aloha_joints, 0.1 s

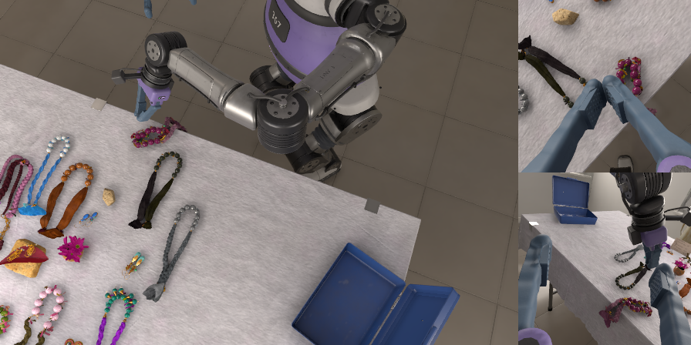R joints 28 23 -14 115 -78 71 -42, 435 -63 1017, 3 100 -7, 100 -3 0, 100. L joints 99 29 -102 96 -115 76 81, 600 140 911, 52 10 -85, 15 -99 -2, 0. Torso joints 152. Camera 532 736 1825, -14 -34 -93, -92 39 0
[1.726, 0.504, -1.774, 1.683, -2.009, 1.328, 1.411, 0.00, 0.484, 0.397, -0.244, 2.003, -1.362, 1.231, -0.729, 1.00, 0.152]

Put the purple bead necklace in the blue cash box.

[1.708, 0.482, -1.775, 1.656, -2.008, 1.314, 1.403, 0.30, 0.484, 0.397, -0.243, 2.002, -1.361, 1.231, -0.729, 1.00, 0.152]
